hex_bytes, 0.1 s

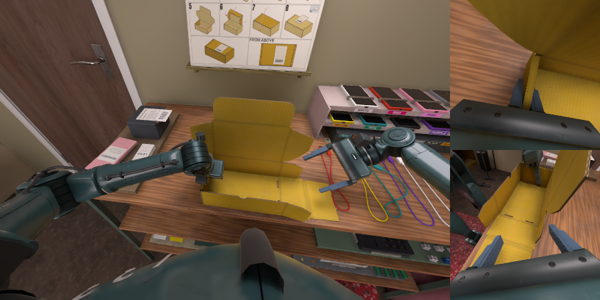R 273 433 335, -81 59 -2, -24 -30 92, 95. L -53 489 372, 7 90 44, 99 0 -15, 10. Base. Head 8 45. Camera 518, 0 71 71, 100 0 0

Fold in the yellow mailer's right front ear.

81B7C57D284B78375B22D800800800800800800FEE800800800800800
